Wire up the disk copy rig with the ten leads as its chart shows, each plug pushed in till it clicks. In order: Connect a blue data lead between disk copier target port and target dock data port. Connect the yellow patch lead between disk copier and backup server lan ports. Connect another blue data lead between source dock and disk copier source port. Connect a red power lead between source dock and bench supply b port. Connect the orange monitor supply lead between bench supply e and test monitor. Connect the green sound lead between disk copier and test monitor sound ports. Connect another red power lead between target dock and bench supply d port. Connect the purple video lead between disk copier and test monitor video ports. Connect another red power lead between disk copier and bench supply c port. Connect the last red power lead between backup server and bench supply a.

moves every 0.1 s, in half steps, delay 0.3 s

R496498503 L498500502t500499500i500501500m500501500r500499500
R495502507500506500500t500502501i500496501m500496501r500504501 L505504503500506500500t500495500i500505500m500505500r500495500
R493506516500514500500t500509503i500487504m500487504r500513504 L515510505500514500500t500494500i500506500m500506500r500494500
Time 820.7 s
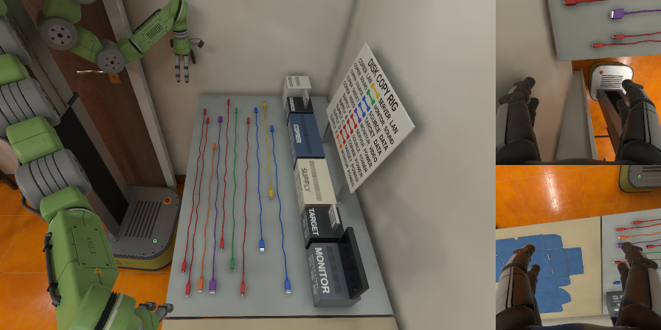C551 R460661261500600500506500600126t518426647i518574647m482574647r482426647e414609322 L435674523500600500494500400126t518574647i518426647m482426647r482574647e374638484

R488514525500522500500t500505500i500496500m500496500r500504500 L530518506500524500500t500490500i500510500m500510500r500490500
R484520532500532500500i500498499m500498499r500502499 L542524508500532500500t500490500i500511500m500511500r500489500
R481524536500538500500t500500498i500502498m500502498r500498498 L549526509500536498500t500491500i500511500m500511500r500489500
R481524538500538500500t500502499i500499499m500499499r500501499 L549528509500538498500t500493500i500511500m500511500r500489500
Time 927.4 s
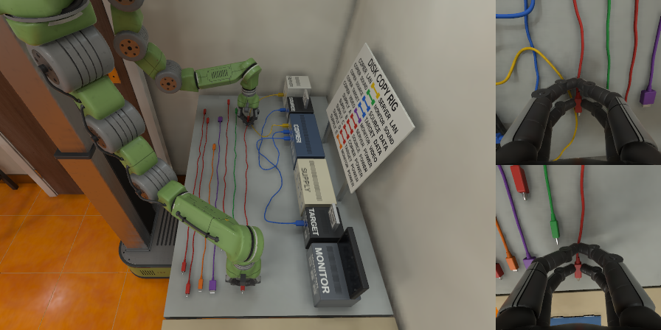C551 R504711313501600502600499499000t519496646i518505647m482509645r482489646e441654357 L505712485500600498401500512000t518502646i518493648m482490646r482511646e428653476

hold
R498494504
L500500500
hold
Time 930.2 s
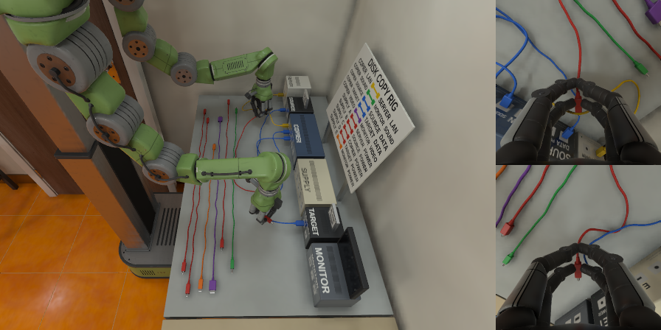C551 R521703364497600502563500578000t519496646i518505647m482509645r482489646e447653372 L519703489497600499441499581000t519502646i518493648m482490646r482511646e445645479

R522500573502460500500e527490523 L520500509500536498500e524482505
R522500573502462500500e527492525 L520500509500536500500
R522500573502462500500 L520500509500536500500
R524498573502460500500 L522498511500536498500
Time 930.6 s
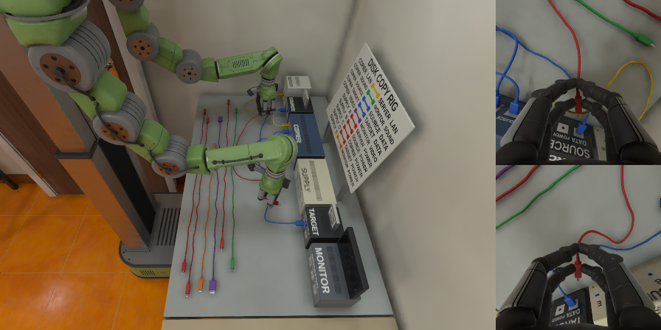C551 R526704380496600501538501592000t519496646i518505648m482509645r482489646e452651376 L524704491497600499464500593000t519502646i518493648m482490646r482511646e449642480

R524500571502462500500 L522502509500534498500
R526506565502466498500 L528508509500532500500
R532514555500470498500 L532516507500526500500
R533522535500482500500 L532520503500516500500
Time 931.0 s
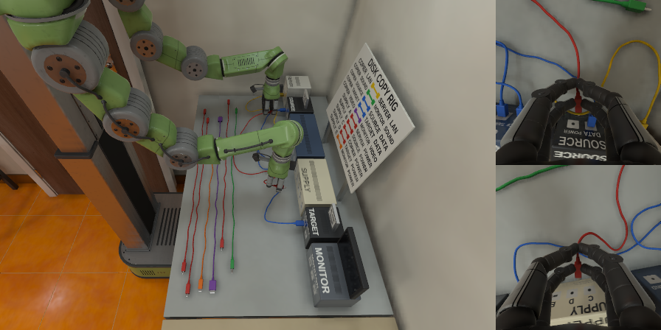C551 R531704395494600500511500599000t519496646i518505648m482509645r482489646e458648382 L529704493497600500490500599000t519502646i518493648m482490646r482511646e454640481

R530522515502492500500 L526520501
R516514501 L516512499500500498500
hold
R496498496
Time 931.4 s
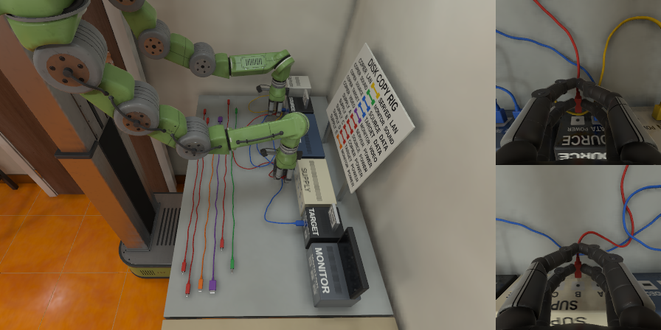C551 R538708404494600499496500600000t519496646i518505648m482509645r482489646e466642387 L536709494496600500503500600000t519502646i518493648m482490646r482511646e462637482

hold
hold
hold
R500500498
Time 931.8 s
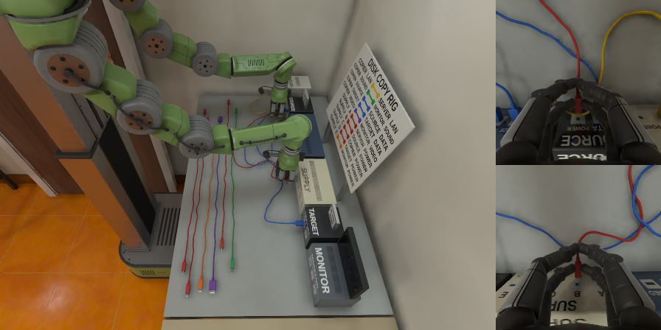C551 R539709403495600500496500600000t519496646i518505648m482509645r482489646e467642386 L536709494497600500502500600000t519502646i518493648m482490646r482511646e462637482

hold
R498500498
hold
R496498498
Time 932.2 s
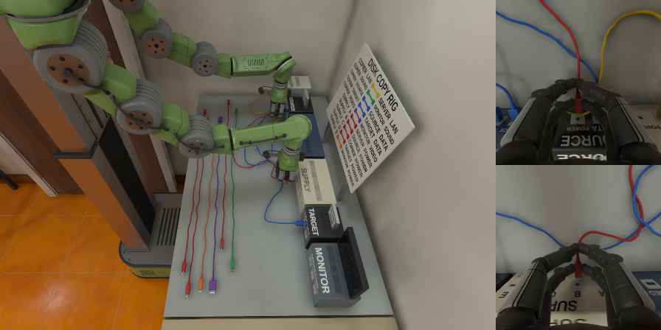C551 R539709403495600500496500600000t519496646i518505648m482509645r482489646e467642386 L537709494497600500502500600000t519502646i518493648m482490646r482511646e462637482

hold
hold
hold
hold
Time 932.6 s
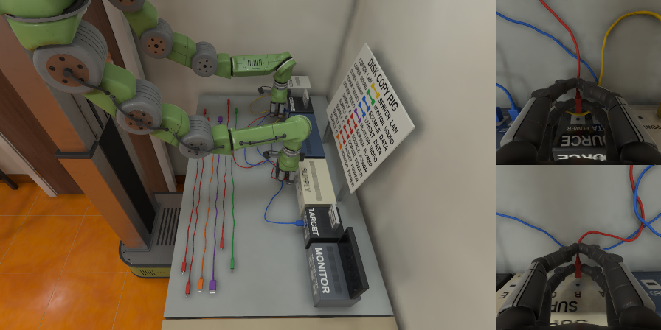C551 R539709403495600500496500600000t519496646i518505648m482509645r482489646e467642386 L537709494497600500502500600000t519502646i518493648m482490646r482511646e462637482

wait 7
L496498498500494502500
R498498500500502498500 L494496494500488506500
R500496500 L492496492502484506500
L494496494502486506500
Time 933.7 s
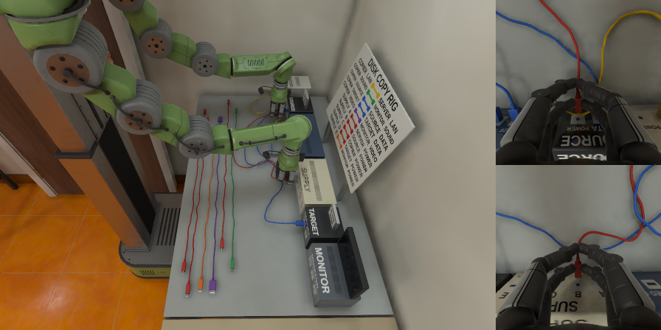C551 R539709403495600500496500600000t519496646i518505648m482509645r482489646e467642386 L536709494497600500501500600000t519502646i518493648m482490646r482511646e462637482

R504498498 L500496496500490504500
R506500498 L508496500
R508498498 L508498500
R510496500 L508498500
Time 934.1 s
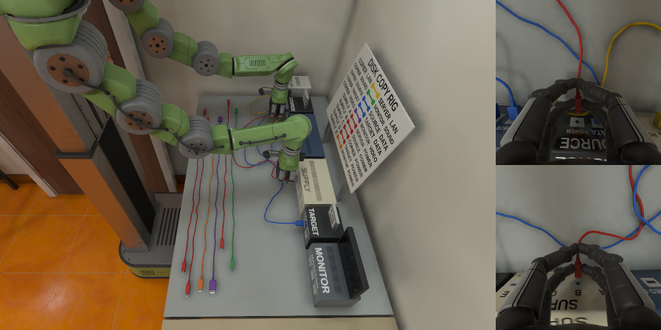C551 R540709403495600500497500600000t519496646i518505648m482509645r482489646e467642386 L536709493492600500491499600000t519502646i518493648m482490646r482511646e465636482

R510498500 L508498498
R508498500 L510498498
R510496498i500452457 L510500500
R512498498 L512498500500500498500
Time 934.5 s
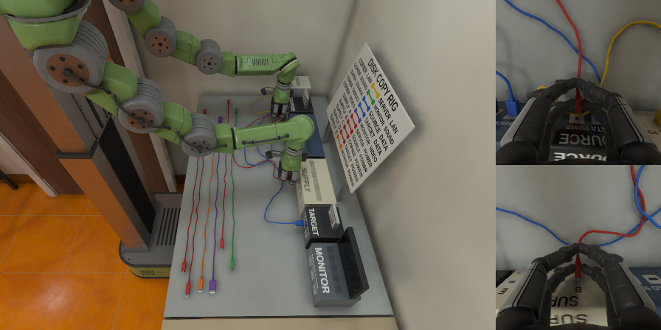C551 R542709403495600500497500600000t519496646i518505648m482509645r482488646e469640387 L538709493492600500491499600000t519502646i518493648m482490646r482511646e467634482

R516498500 L510498500
R516496500 L510498502
R516496500498500498500 L510498502
hold
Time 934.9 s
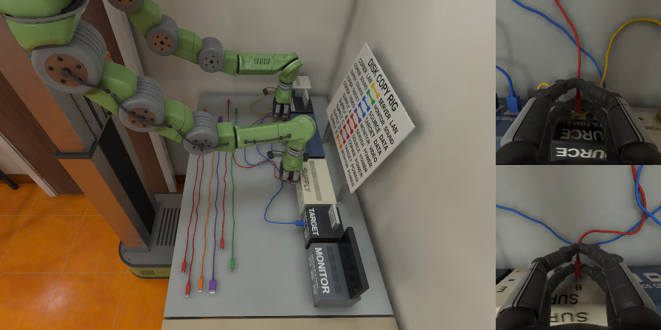C551 R543709403495600500497500600000t519496646i518505648m482509645r482489646e471639387 L540709493492600500491500600000t519502646i518493648m482490646r482511645e469633482

hold
hold
L508498502
L512498502
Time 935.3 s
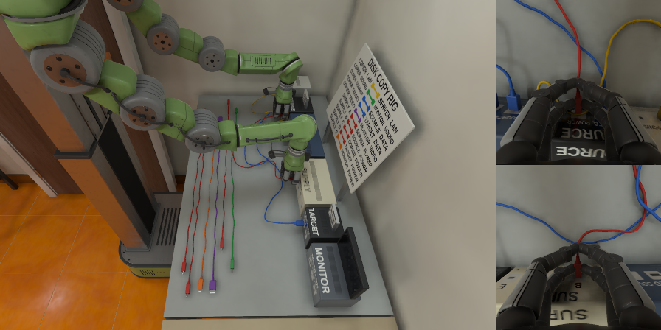C551 R544709403495600500497500600000t519496646i518505648m482509645r482488646e472637387 L540709493492600499491500600000t519502646i518493648m482490646r482511645e470632482

L514498502
L518498503
L520498503
R502502500500500500500 L502502500500500500500
L502498502
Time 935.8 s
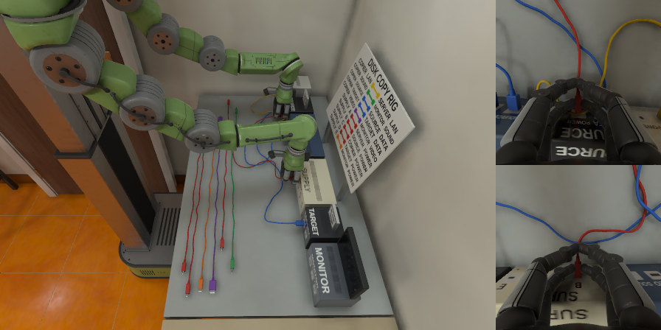C551 R544709403495600499497500600000t519496646i518505648m482509645r482488646e473637387 L540709493492600499491500600000t519502646i518493648m482490646r482511645e471632482

hold
hold
hold
L504500500
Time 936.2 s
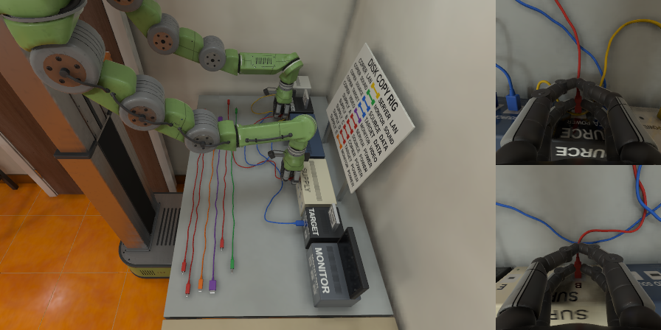C551 R544709403495600500498500600000t519496646i518505648m482509645r482488646e472638387 L540709493491600499490500600000t519502646i518493648m482490646r482511645e471632482

L504500500500500498500
L506498502
L510498502
L514498502
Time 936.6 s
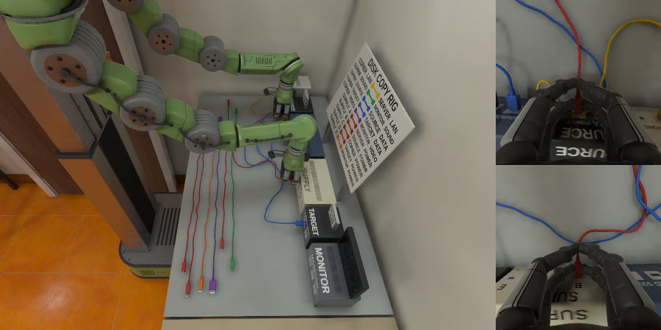C551 R544709403495600500498500600000t519496646i518505648m482509645r482488646e472638387 L540709493492600499490500600000t519502646i518493648m482490646r482511645e470632482

L518496501502502498500
L520496503
L524496503
R502502500 L502500500500500498500
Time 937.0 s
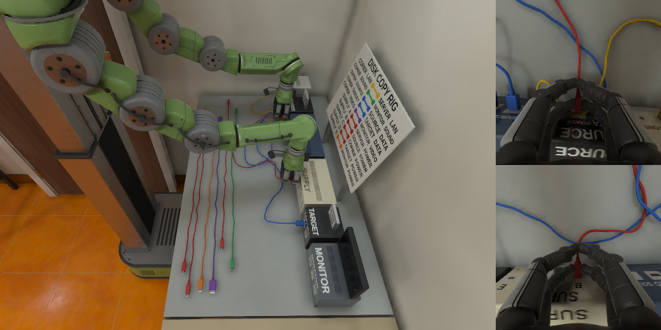C551 R544709403495600500497500600000t519496646i518505648m482509645r482488646e472638387 L540709493492600499490500600000t519502646i518493648m482490646r482511645e471632483

L500498500
hold
hold
hold
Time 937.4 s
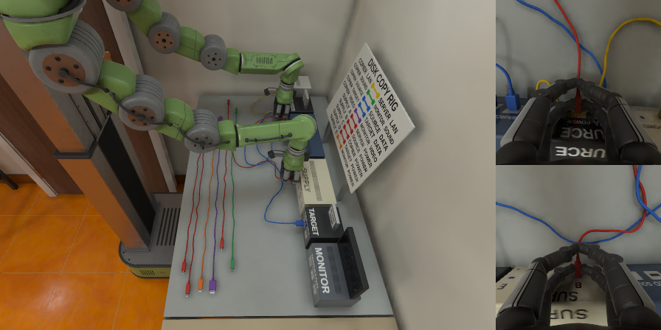C551 R544709403495600500497500600000t519496646i518505648m482509645r482488646e472638387 L540709493492600500491500600000t519502646i518493648m482490646r482511645e470632482

hold
L504496500
L508496500
L510498500
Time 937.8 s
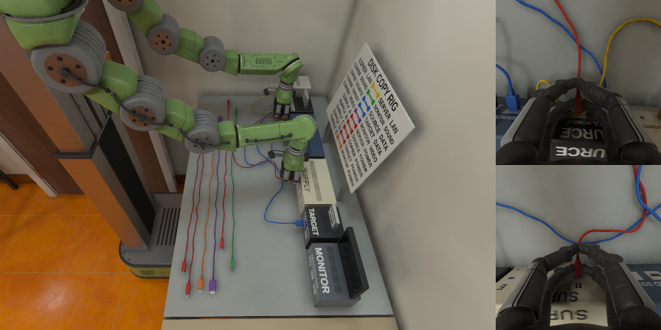C551 R544709403495600500497500600000t519496646i518505648m482509645r482488646e472638387 L540709493492600500491500600000t519502647i518493648m482490646r482511645e470632482

L514496500
L516496501
L520496503
L522496503
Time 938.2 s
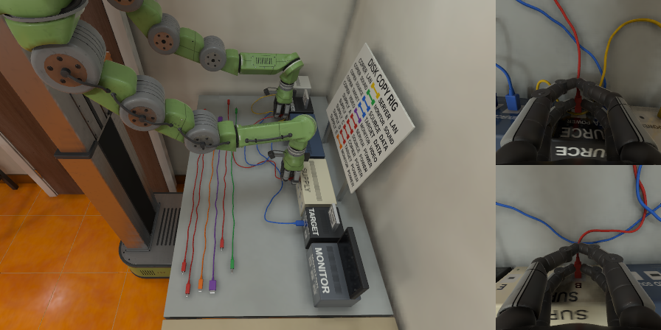C551 R544709403495600499497500600000t519496646i518505648m482509645r482488646e472638387 L541709493492600499491500600000t519502647i518493648m482490646r482511645e471631482

L524496503
L502502500500500500500
hold
hold
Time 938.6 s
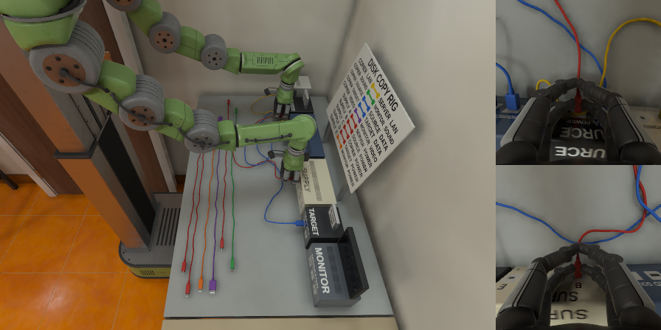C551 R544709403496600499497500600000t519496646i518505648m482509645r482488646e472637387 L541709493491600499490500600000t519502647i518493648m482490646r482511645e473630483

hold
hold
hold
hold
